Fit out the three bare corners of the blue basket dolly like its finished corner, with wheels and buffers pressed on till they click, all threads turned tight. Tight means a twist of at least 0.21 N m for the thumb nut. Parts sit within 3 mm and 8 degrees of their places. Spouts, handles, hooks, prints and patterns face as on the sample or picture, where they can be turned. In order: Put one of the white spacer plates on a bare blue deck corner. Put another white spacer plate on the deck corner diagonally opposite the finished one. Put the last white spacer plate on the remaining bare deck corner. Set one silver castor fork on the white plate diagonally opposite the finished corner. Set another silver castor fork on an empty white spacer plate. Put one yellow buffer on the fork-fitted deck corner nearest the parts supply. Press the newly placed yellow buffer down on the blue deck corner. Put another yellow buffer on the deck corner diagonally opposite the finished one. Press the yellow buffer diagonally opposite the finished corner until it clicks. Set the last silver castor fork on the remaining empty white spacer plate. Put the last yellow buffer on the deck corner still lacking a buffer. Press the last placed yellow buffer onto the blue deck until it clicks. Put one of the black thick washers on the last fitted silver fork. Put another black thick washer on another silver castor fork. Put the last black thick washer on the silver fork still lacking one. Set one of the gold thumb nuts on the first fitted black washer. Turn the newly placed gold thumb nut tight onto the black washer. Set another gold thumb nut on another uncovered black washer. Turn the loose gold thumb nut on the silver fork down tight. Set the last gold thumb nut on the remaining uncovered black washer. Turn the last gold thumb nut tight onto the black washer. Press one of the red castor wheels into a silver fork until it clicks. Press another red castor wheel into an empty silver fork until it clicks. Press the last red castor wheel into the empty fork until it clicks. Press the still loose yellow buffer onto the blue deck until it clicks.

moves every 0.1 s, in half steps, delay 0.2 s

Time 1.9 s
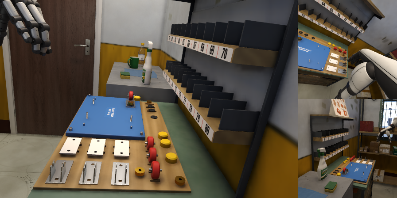C518 R408520408500600500597500475136t521485675i530648677m506649678r482650673l460647646e271459412

hold
R498500498 B502503500
B506510500
B511521500
B516531500
R503500504 B521540499
B526547499
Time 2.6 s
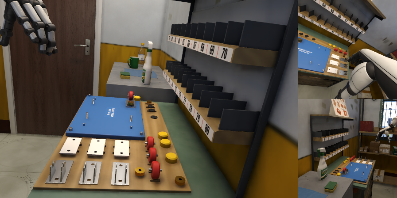C518 R413520412500600500597500475136t521484675i530648677m506649678r482650673l460647646e274459416

B529552500
B531556500
B531557499
B531557499
B530556499
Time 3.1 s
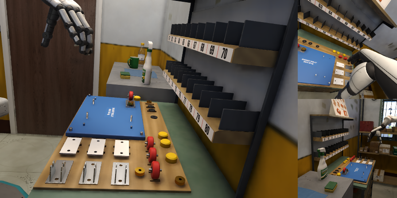C518 R434521435500600500597500475136t521484675i530648677m506649678r482650673l460647646e294459438

B528552500
B525546500
B521539500
B516529499
B511520500
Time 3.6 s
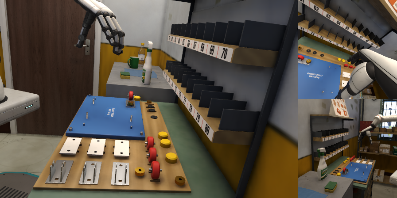C518 R456521459500600500597500475136t521484675i530648677m506649678r482650673l460647646e317459462

B506510500
hold
hold
hold
hold
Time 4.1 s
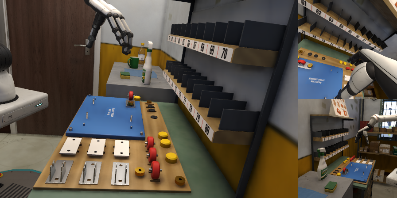C518 R461521464500600500597500475136t521484675i530648677m506649678r482650673l460647646e324459470

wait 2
R498500498
R498508498e500510500
R498524500e500524500
R500538500e500536500
R500548500e500542500
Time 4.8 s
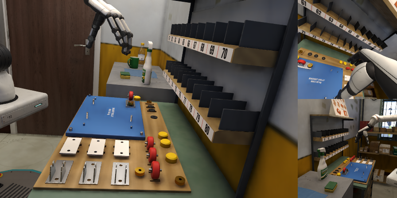C518 R461521464500600500597500475136t521484675i530648677m506649678r482650673l460647646e324460469

R498552498e500544500
R498548498e500544500
R498540498e500542500
R500538500e500540500
R500536500e500540500
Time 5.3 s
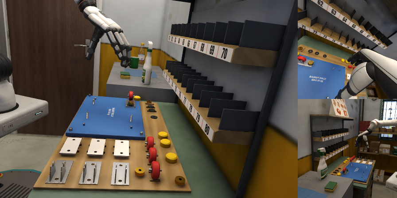C518 R461534464500600500597500475136t521484675i530648677m506649678r482650673l460647646e324470469

R498538500e500542500
R498540500e500544500
R498544498e500544500
R498538498e500542500
R498524498e500538500
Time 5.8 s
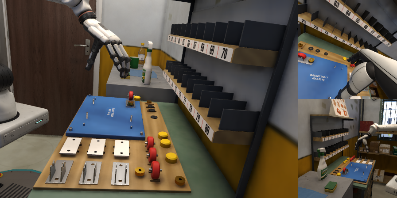C518 R461545464500600500597500475136t521484675i530648677m506649678r482650673l460647646e324482469

R500508500
hold
hold
hold
hold
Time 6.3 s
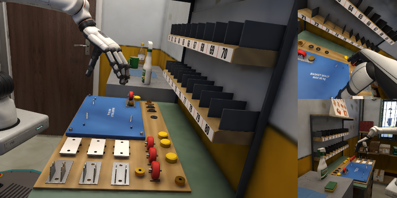C518 R461550464500600500597500475136t521484675i530648677m506649678r482650673l460647646e324489469

hold
Rr500498500
Ri502500500m501500500r500472500l501489505
Ri503500500m502500500r501427480l505450508
Ri503500500m503500500r503413438l510415480
Rr503443427l509424439
Rr503481451l507463438
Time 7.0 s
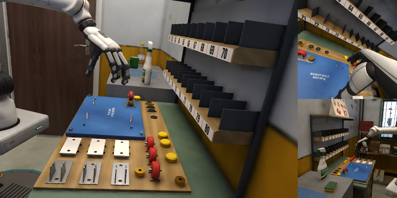C518 R461551464500600500597500475136t521484675i533648677m508649678r483574649l463591652e324489469

Rr501499484l501496461
Rr500500497l500501491
Rt500502501i500494501m500497500r500501494l500501494
R501494496t500508501i500489501m500492500
R501492494t500513501i500486500m500488500r500501496
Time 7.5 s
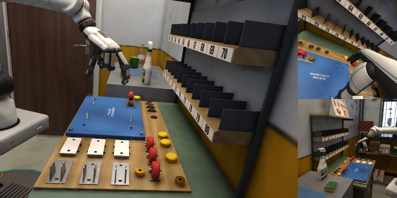C518 R461550464500600500597500475136t521484675i533648677m509649678r486556599l470555588e324489469

R506498487500498500500t500514501i501489500m500488500
R509508477500496500500t500509501i501489500m500488500
R517522464500492500500i500487500m500488500
R523534453500490500500i500488500m500488500
R528544445500490498500t500501498i500488500m500488500
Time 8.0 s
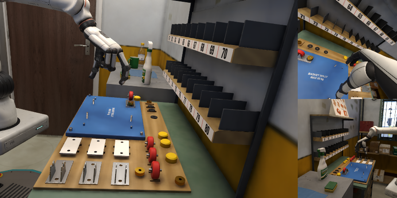C518 R463551461500600500597500477107t522501680i534628678m509632678r486557594l469555585e325488470

R531548438500490498500t500508499i500488500m500488500
R531548432500488498500t500510500i500495500m500488500
R531546432498488498500t500510500i500495500m500495500
R531546432498488498500t500511500i500498500m500495500
R533548434500488498500t500510500
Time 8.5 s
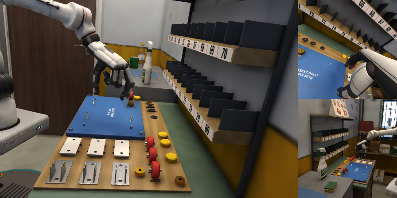C518 R472565443499600500599501489080t522510677i534611678m509612678r486557594l469555585e339487470

R533548432500488498500t500511500
R533548432498488498500t500509499i499494499m500494499r500500498l501500499
R531544434498490498500t500501500i500499500m501500500r500500499l501500500
R531544436498490498500t500503500i500499500m500499500
R528538441498490498500t500499500i500503500m500503500r500500501l500500501
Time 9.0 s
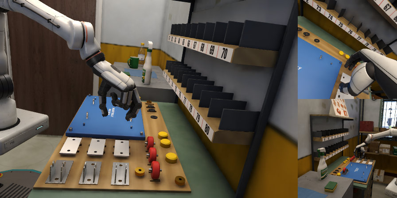C518 R480576427499600500600501500061t522524676i533606678m509607677r486557593l470555584e353488464

R523532451500490498500i500502500
R517526464500492498500
R512522473
R506516487498498498500
R503510494
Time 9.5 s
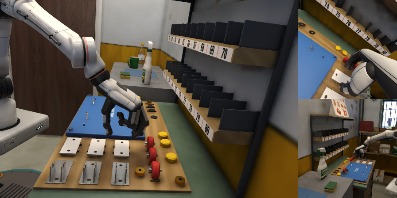C518 R486586413500600501600500509064t522523676i533609678m509609677r486557594l470555585e366492455

hold
R498502500
hold
hold
hold
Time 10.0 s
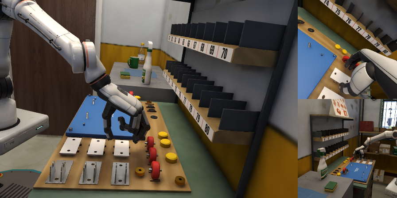C518 R487589412501600500600499510064t522523676i533609678m509609677r486557594l470555585e369493453

hold
hold
R496496501
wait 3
R498510500
R500524500
R500536500
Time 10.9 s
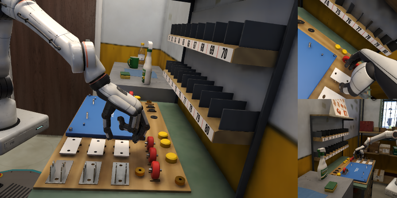C518 R487588412501600500600499510064t522523676i533609678m509609677r486557594l470555585e368493453

R498536500
R498528500
R498514500
R498506500
R498504500
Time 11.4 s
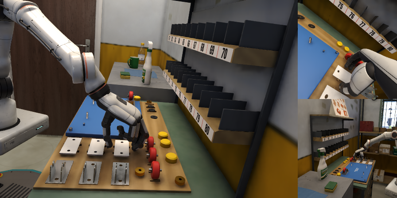C518 R487597412500600500600500510064t522523676i533609678m509609677r486557594l470555585e371494452

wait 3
R498500502
R498502502
hold
Rt500501500
hold
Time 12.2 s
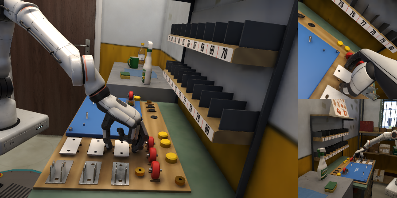C518 R487598412500600500600500510064t521524676i533609678m509609677r486557594l470555585e371494452

hold
Rt500505500i500495500m500496500
hold
Rm500496500
Rt500505500i500496500m500496500
Ri501500500m500496500
Rt500505500i500501500m500496500
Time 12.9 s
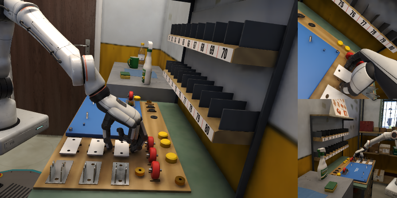C518 R487598412500600500600500510058t521525677i533604678m509605677r486557594l470555585e371494452

Rt500506500m500501500
hold
Rt500506500
Rt500507499
hold
Rt500507499
Rt500505500
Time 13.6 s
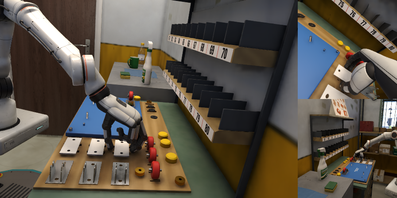C518 R487598412500600500600500510053t521530677i533605678m509604678r486557594l470555585e371494452

hold
Rt500505500
R500502500t500506500
hold
Rt500507499
Rt500508499
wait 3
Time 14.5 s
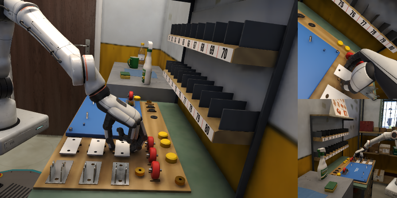C518 R487598412500600500600500510050t521534677i533605678m509604678r486557594l470555585e371494452

Rt500502499
Rt501510498i500496500m500496500r500500498l500500498
Rt501518496i499492499m500492498r500500496l501500496
Rt502524494i499489498m500490497r500500496l501501496
R500494502r500500496l501501496
R499482504i499490498m500490497r500500496l501501496
R501466520r500500496
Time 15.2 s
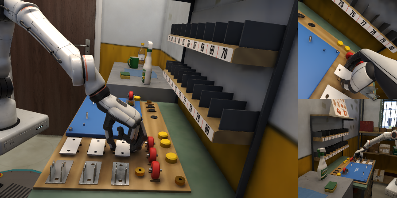C518 R487598412500600500600500510044t521537676i533603678m509603677r486557590l470556581e371494452

R502454549500498500500r500501496l500501497
R505452581m499490497r500501496l500501497
R508460606
R510470618r499501496l500501497
R510476618
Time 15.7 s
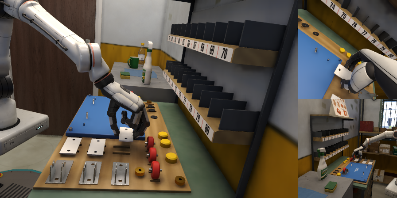C518 R489588428500600500599500510044t521537676i533603678m509603677r486558583l470558575e365491459

R509484610502500498500
R508494590r500502499l500501499
R506502563
R502510533500500500500
R498510512r499502499
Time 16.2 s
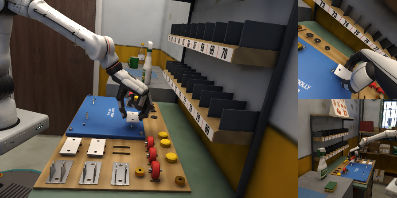C518 R492585454501600499600499510044t521537676i533603678m509603677r486559580l469559573e362490465

R499506504
hold
R498500500
hold
hold
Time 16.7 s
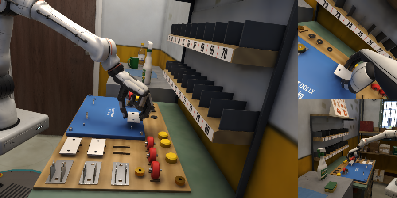C518 R492587456501600499600499510044t521537676i533603678m509603677r485561580l469559572e362490465

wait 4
R498498498
hold
hold
hold
R492500499
R488502498500498498500
R490508499
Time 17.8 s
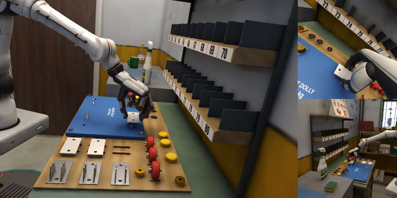C518 R492587456501600499600499510044t521537676i533603678m509603677r485561580l469559572e362490465

R494512499
R498512500t500521494
R498510500
hold
hold
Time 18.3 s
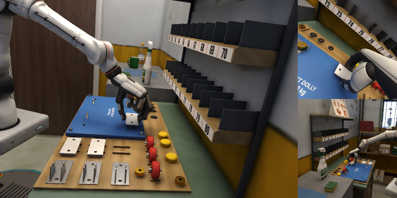C518 R491589456502600500599499511044t521537676i533603678m509603677r485561580l469559572e361490465

hold
R498506498
R498514498
R498516500
R498510500
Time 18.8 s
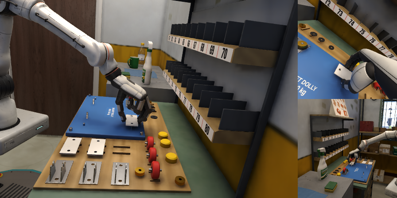C518 R491591456501600500599499511044t521537676i533603678m509603677r485561580l469559572e362490465

R498504498
R498502498
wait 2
Rt501511498i500495499m500495499
Rt500499500i500499500m500499500
Ri500501500m500501500
Rt500498500i500501500m500501500
Rt499498500i500502500m500502500
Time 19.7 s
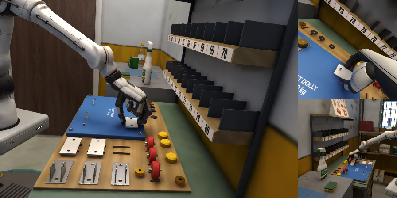C518 R491593456501600499599499511046t521536676i534604678m509604678r485561580l469559572e363490465

Rt499497500i500502500m500502500
Rt500488500i500507500m500507500r500497504l501498503
Rt500485500i500505500m500506500r501496505l500498504
Rt500484501i500502500m500503500r500498508l501497508
Rt500488501i500498500m500499500r500499505l500499505
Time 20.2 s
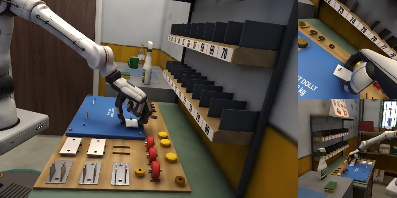C518 R491594456501600499599499511061t521528676i534611678m509611678r486558583l469558575e363490465

R496494499m500498500r500500503l501500504
R494486497m500498500r500500503l501500502
R490478483t500501500r500500503l501500502
R484474457t500505500r500500503l500500502
R473480432t500506500r500500503l500500502
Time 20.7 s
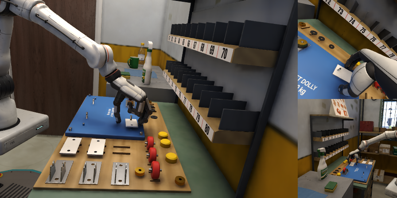C518 R490592455501600499599499511071t521517677i534609678m509609678r486557589l469556581e362490465

R462488410500502500500r500500503
R451498399l501499501
R445504398t500501500l501499501
R443506399t500501500
R446506406
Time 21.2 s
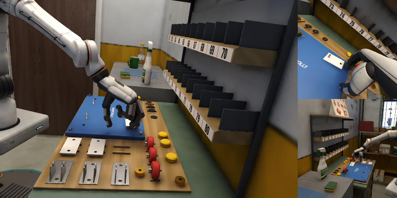C518 R481589434502600500599498510065t521523677i534609678m509609678r486557594l469556584e357489463

R451508417499500504500
R461510432
R472510452
R485510476
R493510491
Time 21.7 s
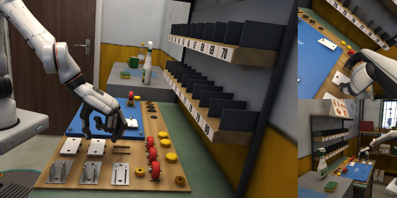C518 R467591411501600500599499510064t521523677i534609678m509609678r486557594l470555584e356489458

R496506497498500502500
R496502497
R498500500
hold
hold
hold
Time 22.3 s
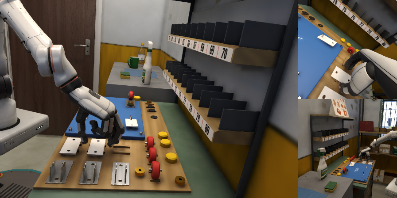C518 R466593409500600500599500510064t521523677i534609678m509609678r486557594l470555584e356489458

hold
R498506502
R498514502
R498520502
R500518502
R500514500
R498508500
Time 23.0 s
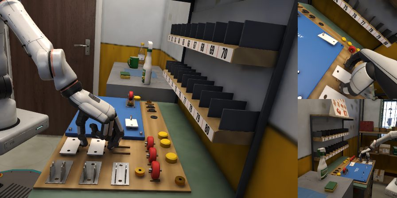C518 R466597410500600500599500510064t521523677i534609678m509609678r486557594l470555584e357490457

R498504500
hold
hold
Rt500505500i500495500m500495500
hold
Ri500495500m500495500
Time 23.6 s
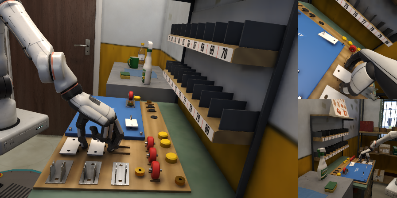C518 R466598409500600499599500510063t521524677i534608678m509608678r486557594l470555584e358490457

Rt500505500i500495500m500495500
Rt500506500i500495500
Ri500495500m500495500
Rt500507500i500501500m500501500
Rt500507500i500501500
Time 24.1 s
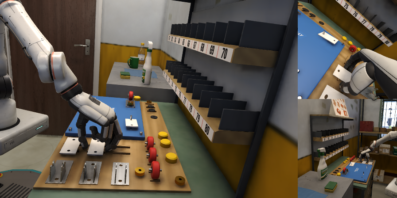C518 R466598409500600499599500510053t521526677i534601678m509601678r486557594l470555584e358490457

Rt500508500
Rt500509499
Rt500510499
hold
Rt500508499
hold
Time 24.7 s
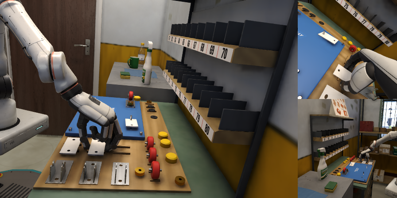C518 R466598409500600499599500510050t521531677i534602678m509603678r486557594l470555584e358490457

Rt500507499
Rt501510498i500495499m500496499r500500499l500500499
Rt502518496i499491498m500492498r500500496l501501496
Rt502524494i499487498m500489497
R500496502i499488498r500500496l501501496
R497482504t502524494r500500496l501501497
R485466520t502523494i498488497m499490497r500500496l501501497
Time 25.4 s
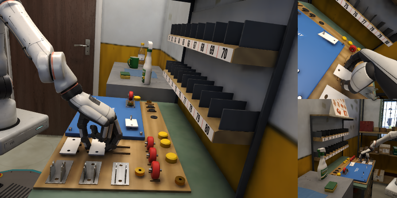C518 R466598409500600499599500510044t521535677i534601678m509601678r486557590l470556580e358490457

R468452546r500501496l500501497
R453454576r500501496l500500497
R446462598r500501496l500501497
R443472611
R443478611502500502500r499501497l500501497
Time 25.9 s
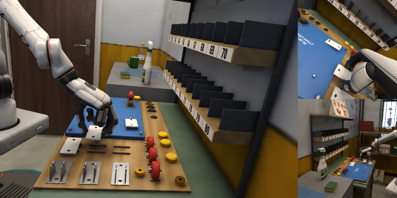C518 R458588424501600499600499510044t521536677i533601678m509601678r486558583l470558575e342487468

R446486604
R454496585502500502500r499502498l500501498
R468504558
R481510534
R492510515r500502499
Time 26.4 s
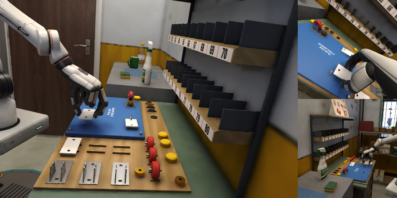C518 R446585448501600498600499509044t521536677i533601678m509601678r486559580l469559572e323489477

R497508506502500500500
hold
hold
R500500500
hold
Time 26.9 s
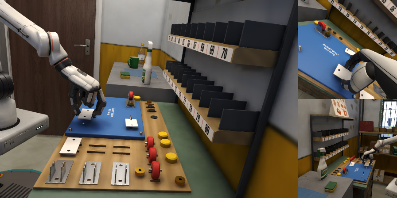C518 R444587451501600499600499509044t521536677i533601678m509601678r486561579l469560572e319490477

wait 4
R500500500
hold
hold
R494506499
R492512499
R494514499
R498510500
R498506500
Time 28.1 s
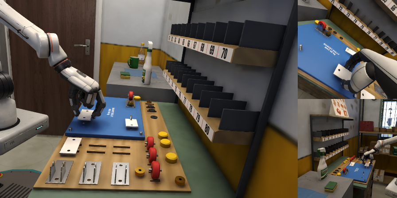C518 R444588451500600499600500509044t521536677i533601678m509601678r486561579l469560572e319490477

hold
R500500498
R500500498
hold
hold
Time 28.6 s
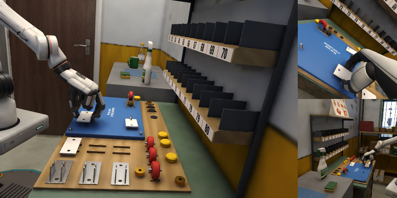C518 R443590451501600499600499509044t521536677i533601678m509601678r486561579l469560572e319490477

R498508500
R498514500
R500516500
R502510498
R500506498
hold
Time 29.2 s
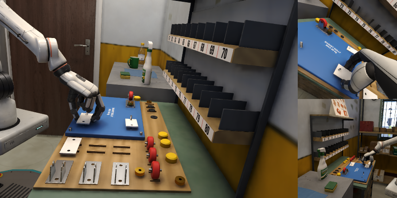C518 R443592451500600499600500509044t521536677i533601678m509601678r486561579l469560572e320490477

hold
Rt501517496i499490498m500492497
Rt500506499i500497499m500497499
Rt500499500i500501500m500501500
Rt500499500i500501500m500501500
Rt500498500i500502500m500502500
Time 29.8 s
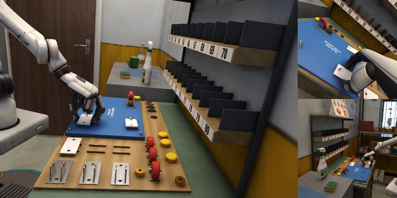C518 R444593451500600499600500509045t521535677i534602678m509602677r486561579l469560572e321490476

Rt500498500i500502500m500502500
Rt500492500i500505500m500505500r500499502l500499502
Rt500488500i500506500m500506500
Rt500487500i500504500m500504500r500497508l501497507
Rt500491500m500501500r500498505l501498504
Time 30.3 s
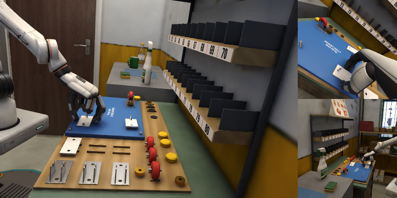C518 R444593451500600499600500509055t521530676i534607678m509607678r486560581l469559573e321490477

Rt500494500r500496506l501498508
R499490496t501497500r500497505
R497480490t501499500l501499506
R497478465t500504500r500500503
R492484436t500505500r500501502
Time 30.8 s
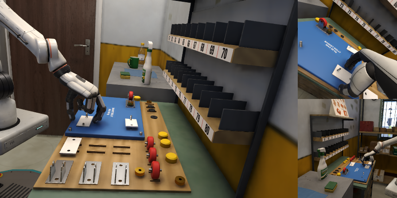C518 R443592451501600499600500509069t521518676i534609678m509609678r486555590l469556582e320490477

R493490404500500502500
R497494387r500501502
R506502380
R512508385r500501501
R515510401
